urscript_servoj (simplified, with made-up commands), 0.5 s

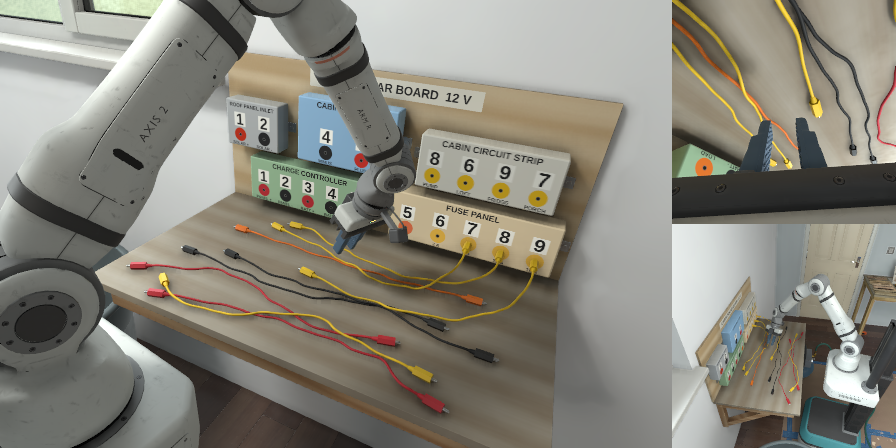R joints 16 36 107 39 44 -120, 583 -52 89, 12 42 -90, -96 29 0, 24. Torso joints 543. Camera -70 -435 547, 75 47 -48, 55 -83 6
servoj([0.2862, 0.6316, 1.8737, 0.6873, 0.7640, -2.0991])
rq_move(200)
set_torso([0.543])

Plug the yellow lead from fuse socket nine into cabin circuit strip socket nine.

servoj([0.1680, 0.6777, 1.9416, 0.6993, 0.7142, -2.2794])
